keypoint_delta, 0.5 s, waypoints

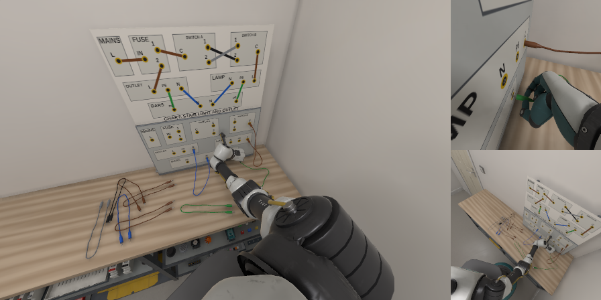R 66 688 679, -10 87 48, 98 0 20, 0, tips 16 35 106, 19 55 108, 6 45 62, -10 43 56, -22 42 50. Base. Head -43 43. Camera 750, 0 68 73, 100 0 0

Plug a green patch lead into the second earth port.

R500500500496500500505500502t503517491i504484488m500500500r500500500l501499501 B500500500 E499500
